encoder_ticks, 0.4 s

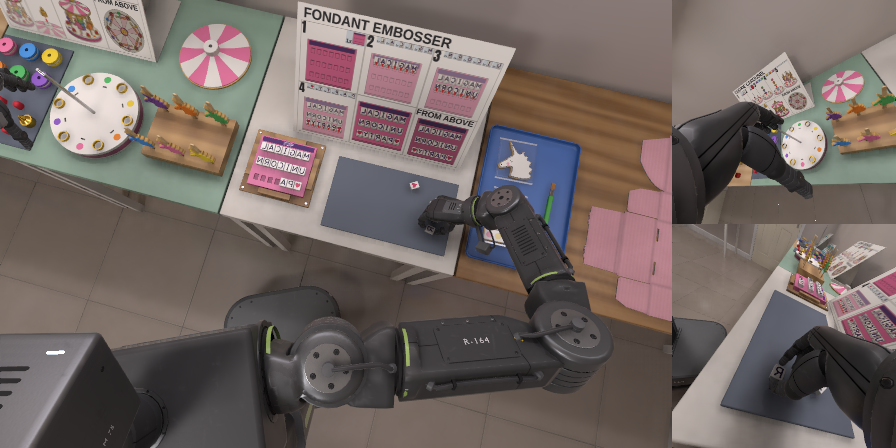R joints 94 102 -131 91 137 -57 -87, 269 -470 25, -20 15 -97, 60 80 0, 12, tips 12 22 104, 13 57 105, 5 37 62, -8 34 56, -18 33 50. L joints 132 54 -115 116 83 -70 62, 511 203 350, 0 0 -100, -100 0 0, 81, tips 13 10 103, 18 -89 104, 3 -90 105, -11 -90 102, -24 -88 86. Torso joints 781. Base. Camera 140 -239 909, 20 -2 -98, -17 -99 -1
3118,3205,556,3087,3602,1398,1060,12,12,22,104,13,57,105,5,37,62,-8,34,56,-18,33,50,3550,2666,742,3364,2997,1250,2753,81,13,10,103,18,-89,104,3,-90,105,-11,-90,102,-24,-88,86,781,0,0,2048

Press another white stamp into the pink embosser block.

3118,3205,557,3087,3601,1398,1061,4,12,27,104,13,52,105,5,37,62,-8,34,55,-17,33,50,3550,2665,742,3364,2997,1251,2753,81,13,10,103,18,-89,104,3,-90,105,-11,-90,102,-24,-88,86,781,0,0,2048
